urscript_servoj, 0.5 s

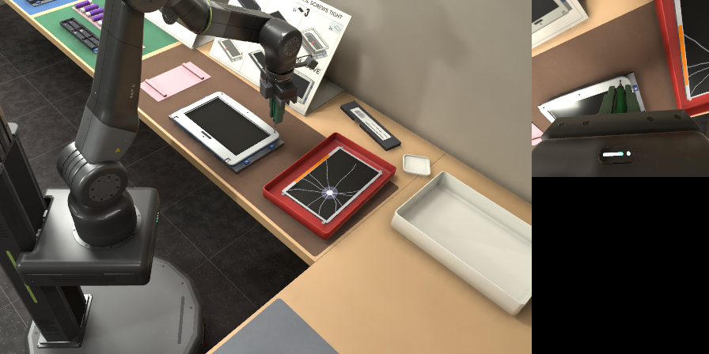R joints -37 30 85 0 64 11, 481 238 85, 1 0 -100, 44 -90 0, 17. Torso joints 348. Base. Camera 370 -765 900, 7 69 -72, 100 -4 5
servoj([-0.6506, 0.5202, 1.4882, -0.0039, 1.1194, 0.1982])
rq_move(216)
set_torso([0.348])
set_base([0.000, 0.000, 0.0000])

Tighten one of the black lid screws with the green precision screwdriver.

servoj([-0.6436, 0.5226, 1.4806, 0.0134, 1.1279, -0.9696])
rq_move(255)
set_base([0.000, 0.000, 0.0001])
